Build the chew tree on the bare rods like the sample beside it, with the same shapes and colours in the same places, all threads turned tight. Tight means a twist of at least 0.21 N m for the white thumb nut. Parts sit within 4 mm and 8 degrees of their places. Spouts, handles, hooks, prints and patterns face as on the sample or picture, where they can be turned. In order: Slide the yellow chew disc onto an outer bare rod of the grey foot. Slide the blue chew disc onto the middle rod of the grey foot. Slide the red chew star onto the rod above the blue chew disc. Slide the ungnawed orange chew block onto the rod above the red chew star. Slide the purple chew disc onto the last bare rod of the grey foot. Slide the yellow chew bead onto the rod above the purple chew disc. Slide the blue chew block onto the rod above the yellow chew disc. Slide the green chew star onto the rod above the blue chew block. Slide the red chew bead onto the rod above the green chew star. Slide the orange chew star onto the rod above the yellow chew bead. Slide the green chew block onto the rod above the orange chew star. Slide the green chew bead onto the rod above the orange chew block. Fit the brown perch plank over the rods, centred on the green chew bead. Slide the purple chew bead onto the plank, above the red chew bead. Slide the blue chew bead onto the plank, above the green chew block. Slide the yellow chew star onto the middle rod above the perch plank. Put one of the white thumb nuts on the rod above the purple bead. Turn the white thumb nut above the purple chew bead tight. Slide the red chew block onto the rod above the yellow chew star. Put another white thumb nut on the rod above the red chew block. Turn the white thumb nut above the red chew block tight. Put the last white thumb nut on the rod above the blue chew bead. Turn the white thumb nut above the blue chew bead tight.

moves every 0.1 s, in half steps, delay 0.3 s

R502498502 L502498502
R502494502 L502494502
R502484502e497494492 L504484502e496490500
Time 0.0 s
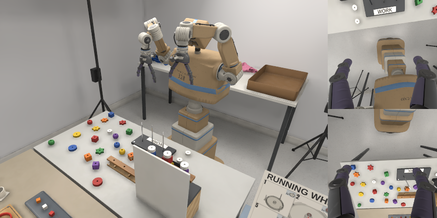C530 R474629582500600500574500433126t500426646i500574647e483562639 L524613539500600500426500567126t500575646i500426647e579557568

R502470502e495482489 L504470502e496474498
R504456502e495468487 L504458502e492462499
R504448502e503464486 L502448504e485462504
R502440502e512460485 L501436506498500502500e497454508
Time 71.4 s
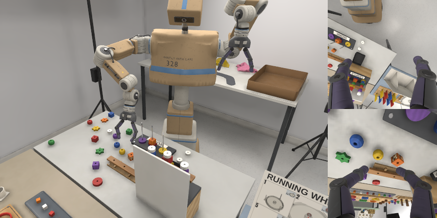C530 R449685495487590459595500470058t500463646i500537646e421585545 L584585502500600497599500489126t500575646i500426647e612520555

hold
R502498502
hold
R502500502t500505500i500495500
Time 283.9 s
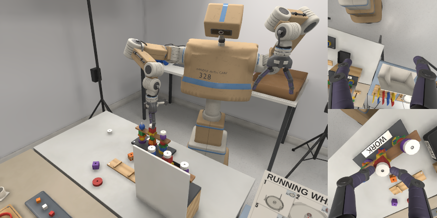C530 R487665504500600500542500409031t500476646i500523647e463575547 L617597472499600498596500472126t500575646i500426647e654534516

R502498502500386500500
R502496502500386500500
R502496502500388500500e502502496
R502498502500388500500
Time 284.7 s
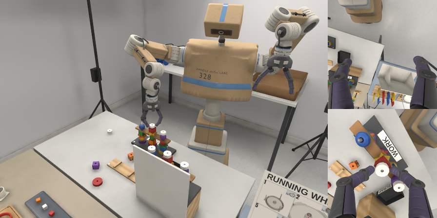C530 R487665504500600500594500535032t500476646i500524647e464571547 L617597472499600497596500472126t500575646i500426647e654534516

R502496502500388500500
R500498502500388500500
R502498502500386500500e500504498
R502498502500386500500
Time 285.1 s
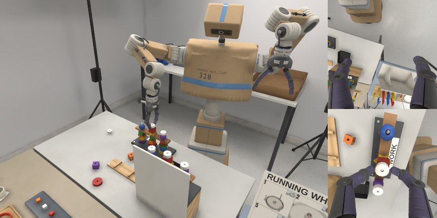C530 R487665504500600500532500595032t500476646i500524647e464571547 L618597472499600497596500472126t500575646i500426647e654534515

R502498502500390500500
R502496502500386500500e500502498
R502496502500388500500
R502496502500388500500e500504498
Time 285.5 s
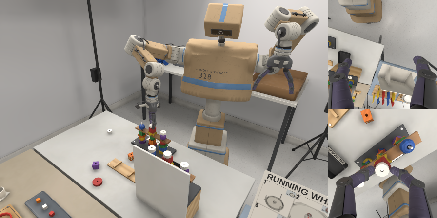C530 R486665504500600500455500589032t500476646i500524647e465571547 L617597472499600498596500472126t500575646i500426647e654534516

R502496502500388500500
R502498504500388500500
R502498502500388500500
R502498502500388500500
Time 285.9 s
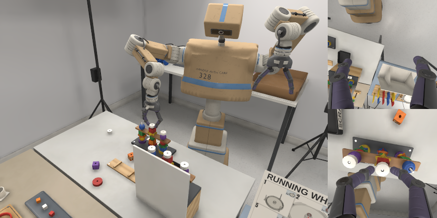C530 R487665504500600500405500530032t500476646i500524647e464571547 L617597472499600498596500472126t500575646i500426647e654534516

R500496502500390500500
R502496502500394500500e521474494
R502496500500430500500
Re513486495
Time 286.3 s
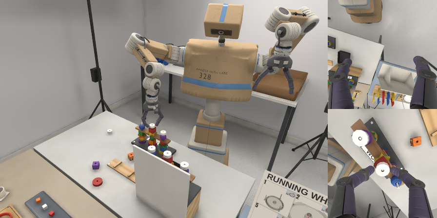C530 R487665504500600500411500454032t500476646i500524647e466569547 L617597472499600497596500472126t500575646i500426647e654534516

R500498502500496500500
hold
hold
R502498504500508500500t500504500i500495500
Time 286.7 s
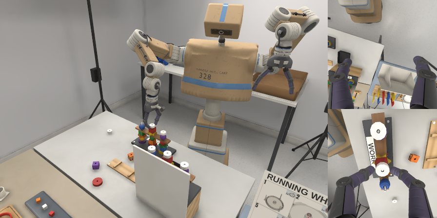C530 R487665503500600500430500429032t500476646i500524647e468565547 L618597472499600497596500472126t500575646i500426647e654534516

R502498504498522500500e492514499
R502498502498556500500t500504500i500495500
R502498502500590500500t500504498i500492497e482536498
R502496502500610500500t500514494i500477490
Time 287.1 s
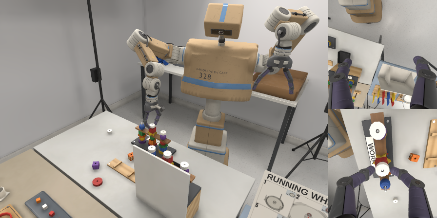C530 R486665504500600500425500434028t500478646i500522647e467566547 L618597472499600498596500472126t500575646i500426647e654534515

R502498502500614500500t500522490i500466483
R502496502500614500500i500468484
R502496502500612500500t500522490i500468484
R502496502500614500500t500522491i500469485e498512496
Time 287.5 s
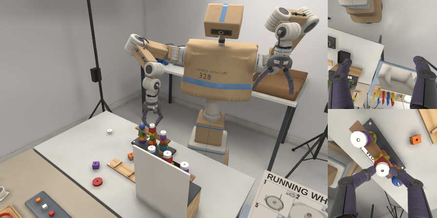C530 R486665504500600500401500488023t500480645i500519646e465570547 L617597472499600498596500472126t500575646i500426647e654534516

R502496502500612500500t500521491i500470485
R502496502500614500500i500470486
R502496502500614500500e498510498
R502496502500612502500t500520492i500471486
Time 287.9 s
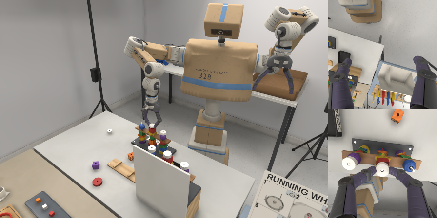C530 R487665504500600500428500569022t500481645i500518646e463574547 L617597472499600497596500472126t500575646i500426647e654534516

R502496502500612502500e502502496
R500496502500612500500i500472487e504496496
R500496502500612500500t500519492
R502496502500614500500e500504498
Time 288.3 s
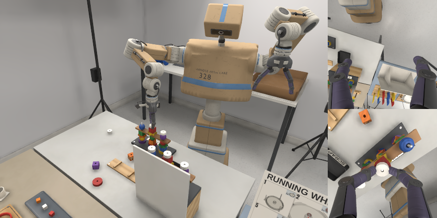C530 R487665504500600500499500600022t500480645i500519646e462576547 L617597472499600498596500472126t500575646i500426647e654534516

R502496504500616500500
R500496504500614500500t500518493i500473488e502498498
R500496504500612500500e504496496
R502496504500614500500
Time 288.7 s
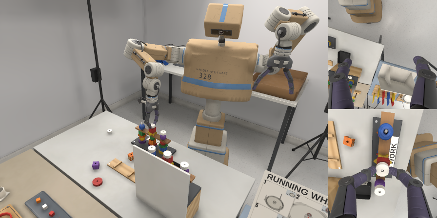C530 R487665503500600500571500570022t500480645i500519646e462576547 L617597472499600498596500472126t500575646i500426647e654534516

R502498504500614500500t500517493i500474488e504496496
R502498504500616500500i500475489
R502496504500614500500
R502498504500614500500t500516494i500476490e502502496
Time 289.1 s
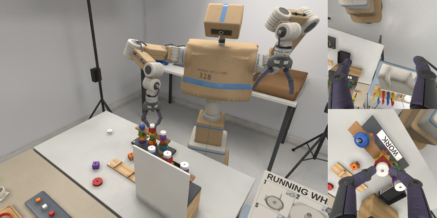C530 R487665503500600500600500499022t500480645i500519646e462576547 L617597472499600498596500472126t500575646i500426647e654534516

R502498504500614500500i500477490e506492497
R502496504500614500500
R502496504500612500500t500515494e502504496
R502498504500614500500e502500496
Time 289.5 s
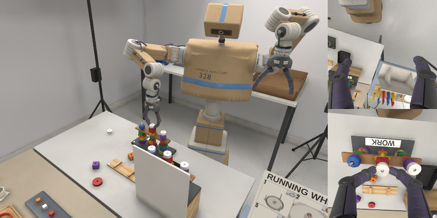C530 R486666503500600500569500427022t500481645i500519646e462575547 L617597472499600498596500472126t500575646i500426647e654534516

R502498504500614500500i500478491
R502498502500612500500
R502498502500606500500e498512498
R502498502498568500500
